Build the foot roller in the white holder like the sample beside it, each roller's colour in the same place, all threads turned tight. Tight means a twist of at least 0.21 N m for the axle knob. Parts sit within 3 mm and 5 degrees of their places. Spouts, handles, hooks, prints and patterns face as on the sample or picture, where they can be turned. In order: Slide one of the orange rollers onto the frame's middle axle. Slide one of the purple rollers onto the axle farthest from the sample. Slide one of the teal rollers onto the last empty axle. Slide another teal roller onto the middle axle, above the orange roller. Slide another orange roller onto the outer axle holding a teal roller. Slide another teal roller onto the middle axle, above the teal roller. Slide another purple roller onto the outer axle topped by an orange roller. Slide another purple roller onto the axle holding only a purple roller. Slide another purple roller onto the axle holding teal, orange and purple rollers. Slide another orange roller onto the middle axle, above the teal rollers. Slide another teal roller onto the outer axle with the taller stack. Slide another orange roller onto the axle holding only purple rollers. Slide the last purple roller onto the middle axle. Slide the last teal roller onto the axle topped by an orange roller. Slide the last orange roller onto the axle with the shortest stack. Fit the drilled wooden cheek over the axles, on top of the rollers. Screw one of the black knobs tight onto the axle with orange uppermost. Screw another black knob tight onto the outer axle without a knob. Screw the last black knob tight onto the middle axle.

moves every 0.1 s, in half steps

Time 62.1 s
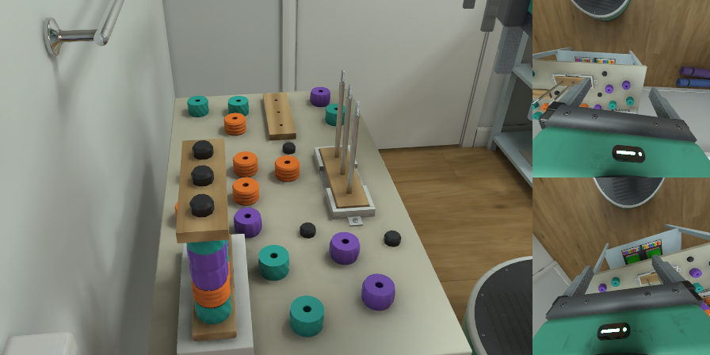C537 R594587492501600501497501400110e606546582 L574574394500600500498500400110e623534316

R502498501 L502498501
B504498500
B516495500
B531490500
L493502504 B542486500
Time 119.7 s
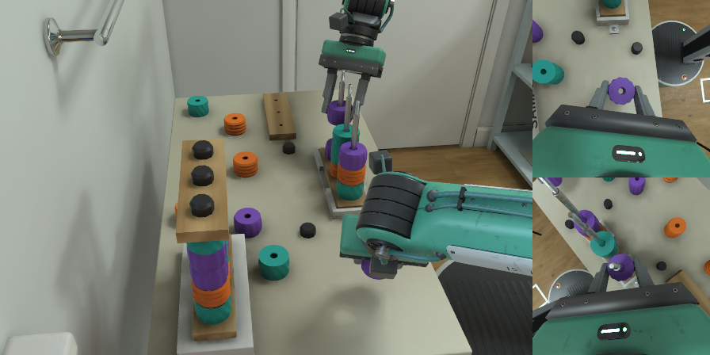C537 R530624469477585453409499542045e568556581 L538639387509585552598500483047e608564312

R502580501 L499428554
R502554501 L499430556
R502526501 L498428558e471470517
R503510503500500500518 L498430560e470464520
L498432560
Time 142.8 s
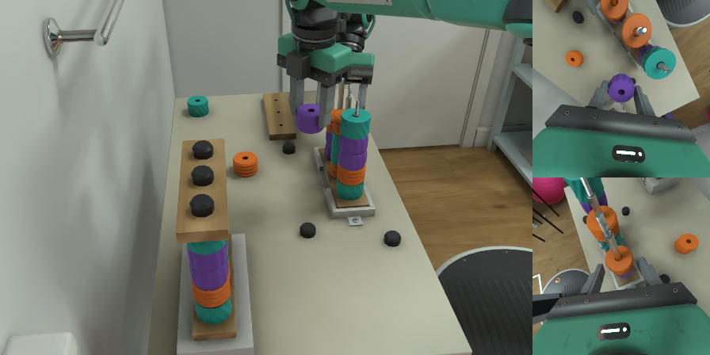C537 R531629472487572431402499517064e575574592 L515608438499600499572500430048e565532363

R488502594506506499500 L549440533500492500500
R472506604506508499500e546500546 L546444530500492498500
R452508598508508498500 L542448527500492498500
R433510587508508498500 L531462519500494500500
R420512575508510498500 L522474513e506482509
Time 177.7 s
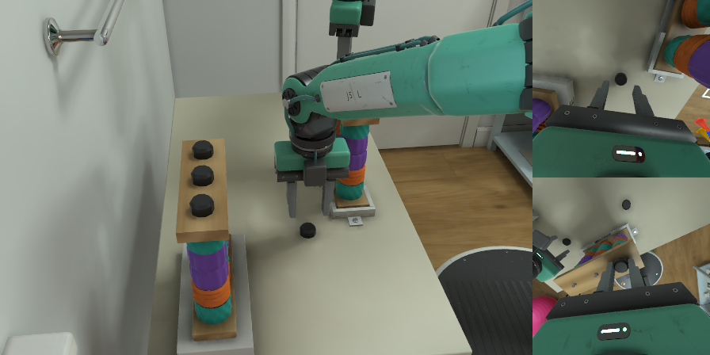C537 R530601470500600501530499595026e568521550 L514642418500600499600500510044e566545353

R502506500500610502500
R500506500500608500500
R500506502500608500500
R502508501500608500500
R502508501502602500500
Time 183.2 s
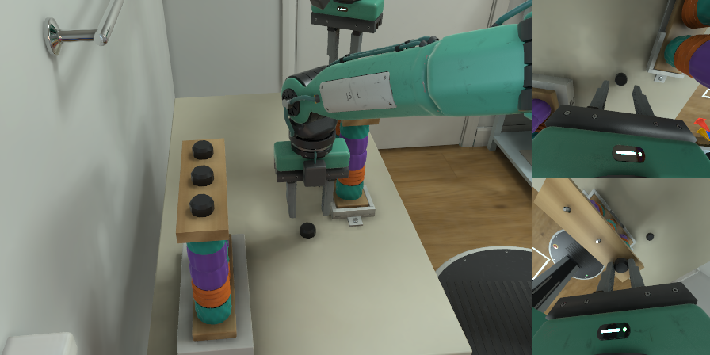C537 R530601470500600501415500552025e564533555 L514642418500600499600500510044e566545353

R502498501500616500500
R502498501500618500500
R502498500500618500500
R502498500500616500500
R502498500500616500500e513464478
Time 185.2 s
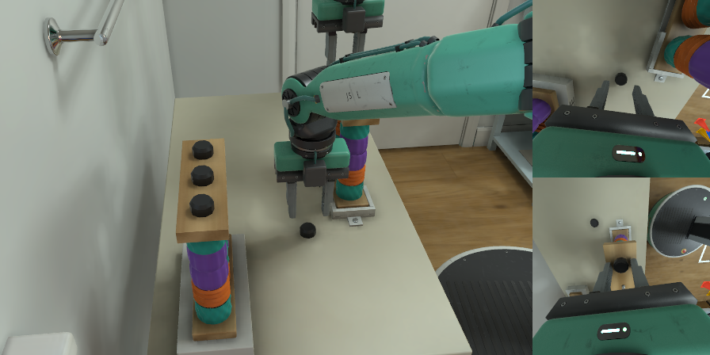C537 R530601470500600501596500528034e573512544 L514642418500600499600500510044e566545353

R502498501498386500500
R502498501500388500500
R502498501500388500500
R500498502500388500500
R500498502500386500500e483536514
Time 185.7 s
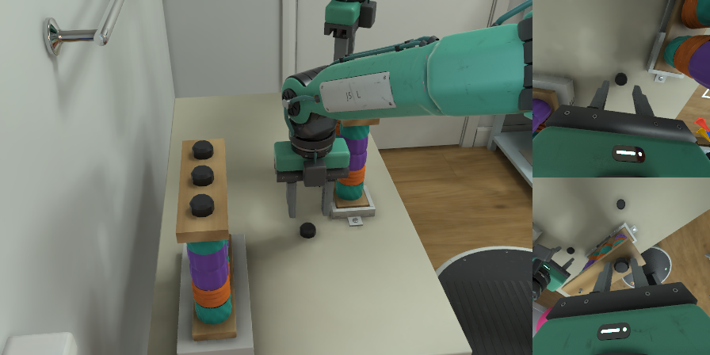C537 R530601470500600501527499596034e567523551 L514642418500600499600500510044e566545353

R502498501500386500500
R502500501500386500500
R502500501500386500500
R500498502500386500500e488534509
R502498501500386500500
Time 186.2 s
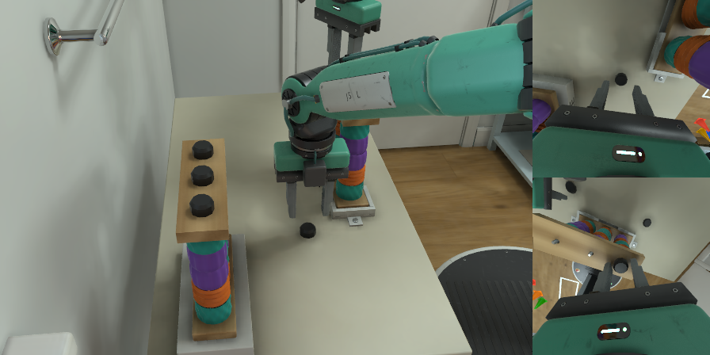C537 R530601470500600501432499573034e564531554 L514642418500600499600500510044e566545353

R502498501500386498500
R502498501500386498500e489530507
R500500502500388500500
R502500501498386500500
R502500501500386500500
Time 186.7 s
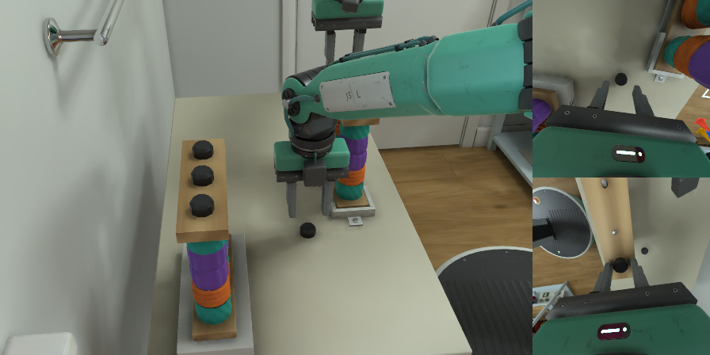C537 R530602470500600501402500480034e562539556 L514642418500600499600500510044e566545353

R502498501500386500500e492524502
R502498501500386500500
R502498501500386500500
R502498501500386500500
R502498501500388500500e494522499
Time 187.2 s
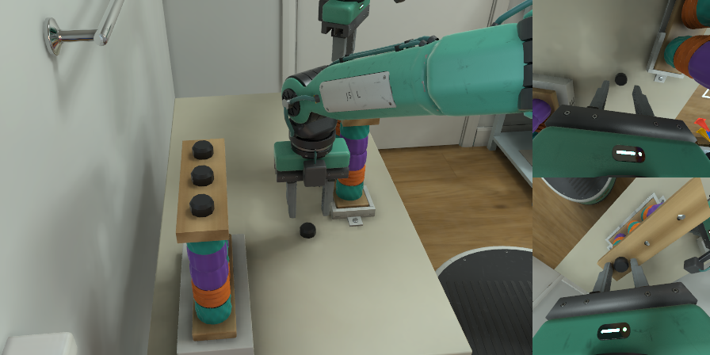C537 R530602470500600501466501406034e560545557 L514642418500600499600500510044e566545353

R502498501500386500500
R502498501500386500500
R502500501500386500500e496518499
R500500502500392500500
R502498501500420500500
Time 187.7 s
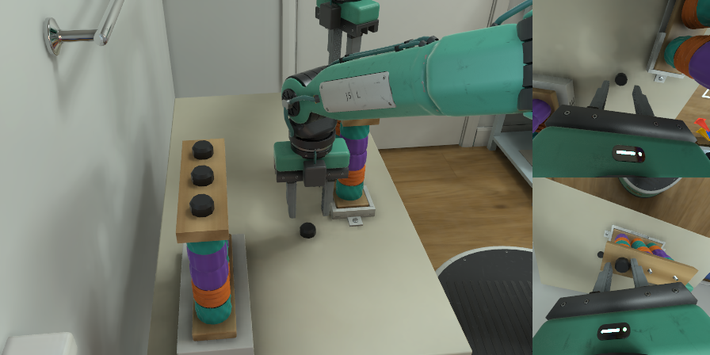C537 R530602470500600501561501421034e559549557 L514642418500600499600500509044e566545353

R502498501500460500465
R502498501500524500500
R502498500500582500500
R500498502500612500500e503482497
R502498501500616500500
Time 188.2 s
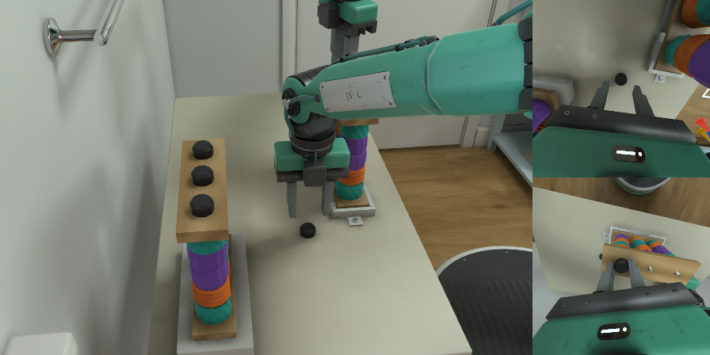C537 R530602470500600501535501406026e559548557 L514642418500600499600500510044e566545353

R502498501500616500500
R500498502500616500500
R500498502500616500500e505478497
R500498502500616500500
R500498502500616502500
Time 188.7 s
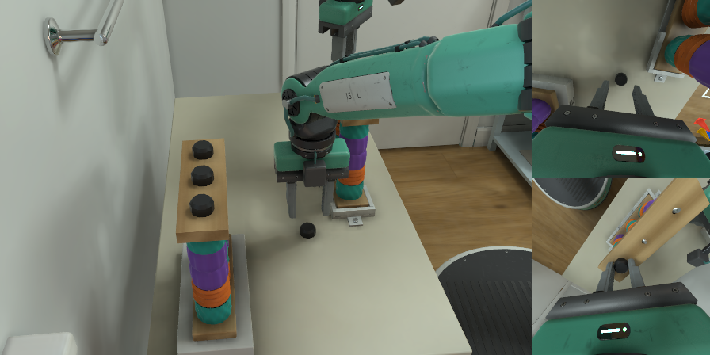C537 R530602470501600501437501422026e560543556 L514642418500600499600500510044e566545353

R501498504500616502500
R501498504500616502500e507476496
R501498504500616502500
R503498503500616502500
R501498504500616502500e509472494
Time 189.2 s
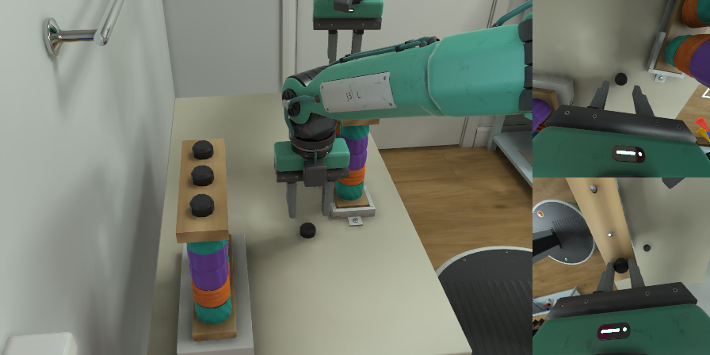C537 R530602470500600501401500514026e562537555 L514642418500600499600500510044e566545353

R500498502500616500500
R502498501500616502500
R502498501500616502500
R502498501500616500500e511468487
R502498501502616500500
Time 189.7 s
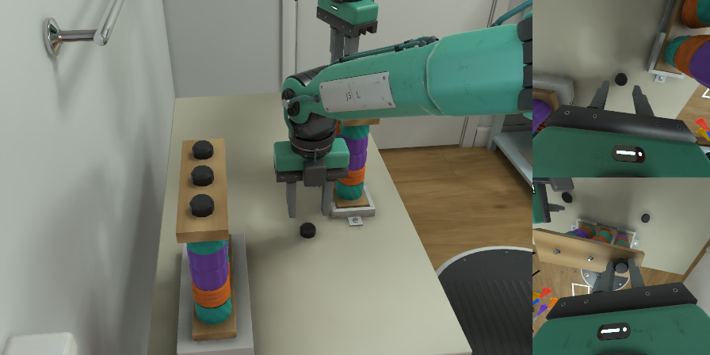C537 R530601470500600500462500593026e565529553 L514642418500600499600500509044e566545353

R504498501502616501500
R504498501502616501500
R504498501502616500500e513464478
R502498500502614500500
R504498499502616500500
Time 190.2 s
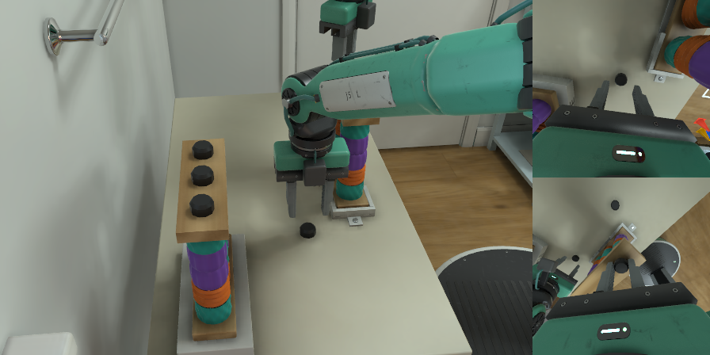C537 R530601470500600500560500580026e569519549 L514642418500600499600500509044e566545353

R502498500502616500500
R502498500502616500500
R502498500502616500500
R502498500502608500500
R502498500500570500500
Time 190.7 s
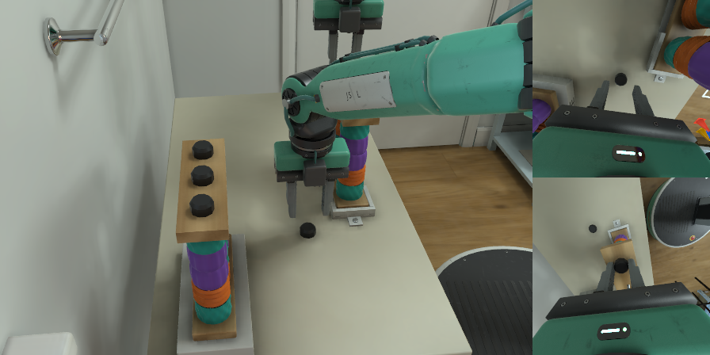C537 R530601470500600501600500499026e574510542 L514642418500600499600500509044e566545353

hold
R502498500500504500500
hold
R502498500500492500510
R502498500500454500509
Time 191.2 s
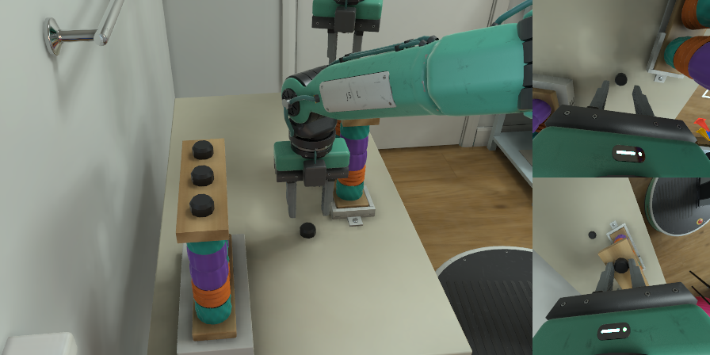C537 R530601470500600501598500478028e575509541 L514642418500600499600500510044e566545353

R502500501500412500500e481532521
R501500504500390500500
R501498504500386500500
R502498501500386500500
R502498501500386500500
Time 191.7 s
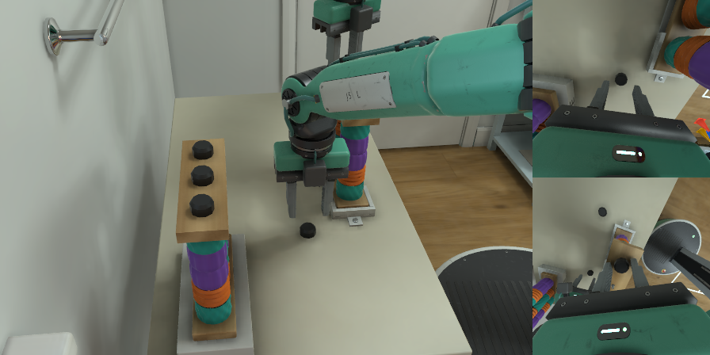C537 R530601470500600501576499565035e570518548 L514642418500600499600500510044e566545353

R502498501498386499500
R500498502498386499500e483536516
R501498504500386500500
R502498501500386502500
R502500501500386500500
